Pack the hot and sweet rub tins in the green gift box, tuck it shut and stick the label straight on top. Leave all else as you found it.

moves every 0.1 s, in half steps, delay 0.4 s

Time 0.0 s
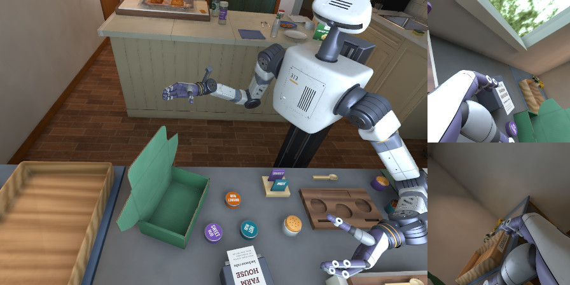C544 R473633458485495401403481516096t515488623i521606624m504606625r487607622l472604602e570678534 L583632311406504533532479592096t515512623i521394624m504394625r487393622l472396602e695653370

hold
R500498500 L500496500
R500488500e500488500 L500488500e500488500
R500476500e500476500 L500476500e500476500
R500464500e502462501 L500466500e499464502
R500456500e500456500 L500456500e500456500
R500444500e497454498 L500444500e500448497
R500440500e496454495 L500440500e501448496
R500446500e498454496 L500446500e501450498
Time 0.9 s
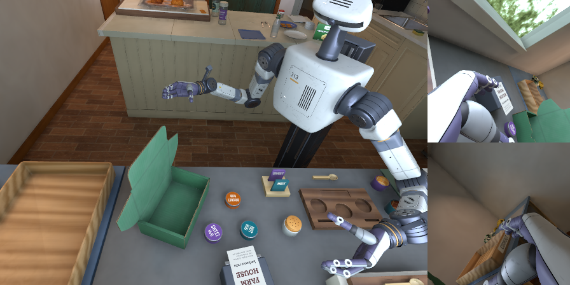C544 R473630458485495401403480516096t515488623i521606624m504606625r487607622l472604602e570674533 L583629311406504533532479592096t515512623i521394624m504394625r487393622l472396602e695649370

R500452500e500452500 L500452500e500452500
R500454500e502452501 L500454500e500452500
R500454500e500452500 L500454500e500452500
R500452500e500454500 L500452500e500452500
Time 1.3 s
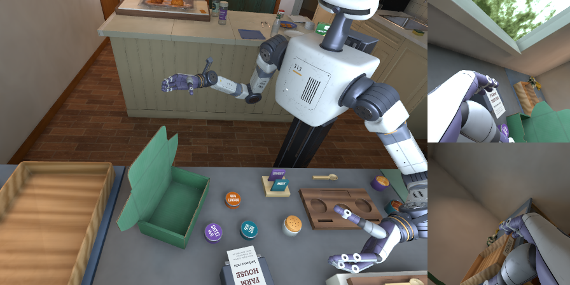C544 R473620458485495401403481516096t515488623i521606624m504606625r487607622l472604602e570665533 L583619311406504533532479592096t515512623i521394624m504394625r487393622l472396602e695639369

R500454500e502452501 L500454500e500454500
R500454500e500452500 L500454500e500454500
R500454500e500454500 L500454500e500454500
R500452500e500454500 L500452500e500454500
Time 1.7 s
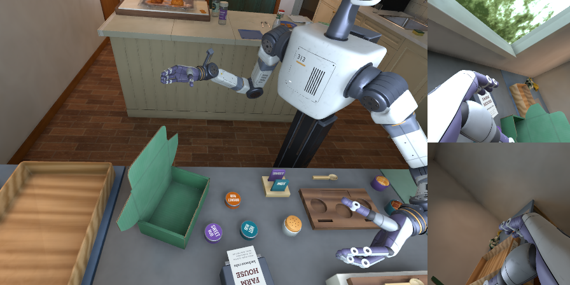C544 R473611458485495401403481516096t515488623i521606624m504606625r487607622l472604602e570656533 L583610311406504533532479592096t515512623i521394624m504394625r487393622l472396602e695630369

R500454500e500454500 L500454500e500454500
R500456500e502454501 L500456500e499456502
R500456500e502454501 L500456500e500454500
R500454500e500454500 L500454500e500454500
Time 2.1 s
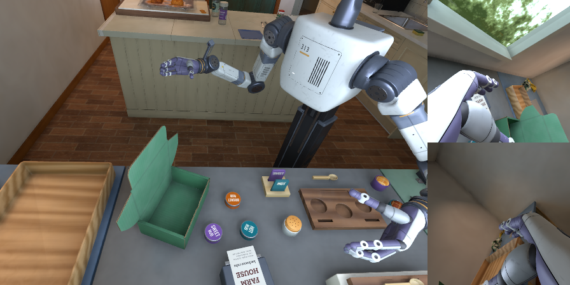C544 R472602458485495401403481516096t515488623i521606624m504606625r487607622l472604602e570647533 L583601311406504533532479592096t515512623i521394624m504394625r487393622l472396602e695621369

R500454500e500454500 L500454500e500454500
R500454500e500454500 L500456500e500454500
R500462500e503452502 L500462500e499458504
R500472500e505456506 L500472500e498464506
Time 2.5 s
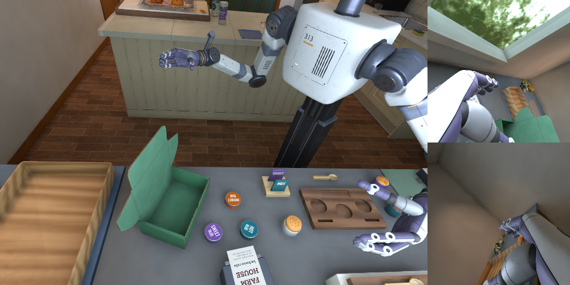C544 R473593458485495401403481516096t515488623i521606624m504606625r487607622l472604602e570638533 L583592311406504533532479592096t515512623i521394624m504394625r487393622l472396602e695612369

R500486500e504472505
L500496500
hold
hold
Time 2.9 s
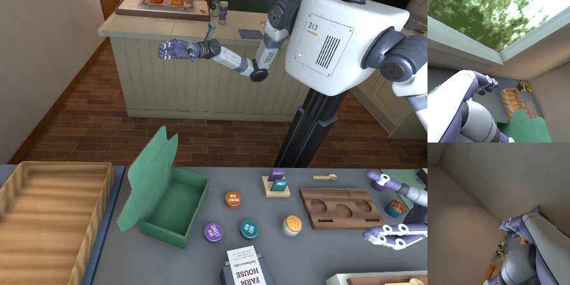C544 R472585458485495401403480516096t515488623i521606624m504606625r487607622l472604602e570629533 L583584311406504533532479592096t515512623i521394624m504394625r487393622l472396602e695604370

hold
hold
B504497503
B514491509
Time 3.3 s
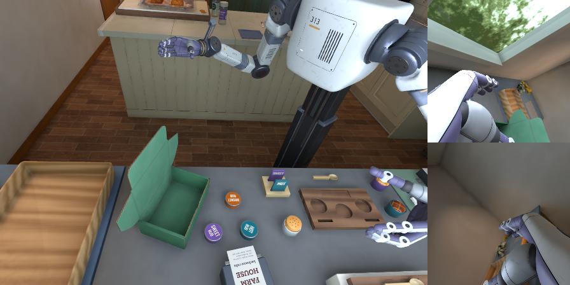C544 R473584458485495401403481516096t515488623i521606624m504606625r487607622l472604602e570628534 L583583311406504533532479592096t515512623i521394624m504394625r487393622l472396602e695603370

B526483518
B537476526
B546469533
B550464536
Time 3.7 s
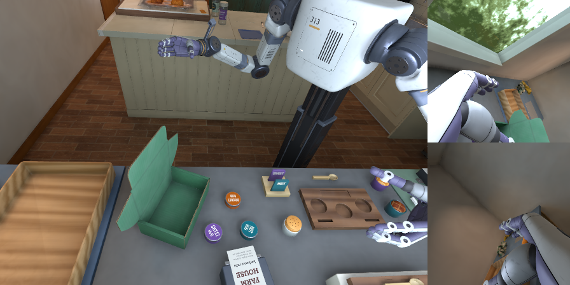C544 R471583457486494401403480515096t515488623i521606624m504606625r487607622l472604602e567628533 L583583311405504532531479593096t515512623i521394624m504394625r487393622l472396602e693603371

B550463537
B547464535
B540466531
B532472525
